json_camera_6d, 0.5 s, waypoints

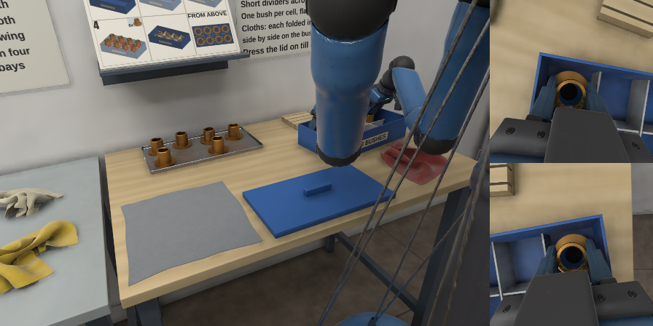R 465 -183 1245, -21 58 79, 86 -28 44, 43. L 249 -115 1136, -21 57 79, 86 -28 43, 43. Base. Camera 500, -5 -88 -47
{"right": {"position": [0.465, -0.183, 1.245], "rotation": [-0.472, -0.766, 0.436, 0.855, -0.278, 0.438], "gripper": 0.043}, "left": {"position": [0.249, -0.115, 1.136], "rotation": [-0.473, -0.768, 0.432, 0.856, -0.285, 0.431], "gripper": 0.043}, "base": [0.000, 0.000, 0.000]}

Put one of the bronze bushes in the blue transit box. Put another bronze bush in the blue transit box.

{"right": {"position": [0.466, -0.175, 1.249], "rotation": [-0.472, -0.767, 0.435, 0.855, -0.278, 0.437], "gripper": 0.033}, "left": {"position": [0.250, -0.106, 1.140], "rotation": [-0.473, -0.768, 0.432, 0.856, -0.285, 0.431], "gripper": 0.033}, "base": [0.000, 0.000, 0.000]}
